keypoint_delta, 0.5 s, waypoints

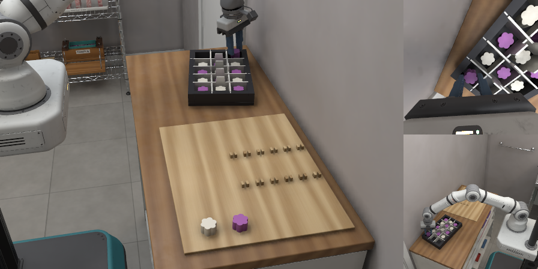R 105 657 1434, 9 99 8, -70 12 -71, 31. Base. Camera 723, -1 57 82, 100 1 0

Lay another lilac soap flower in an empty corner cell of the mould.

R501512502487505486493498492 B500500500
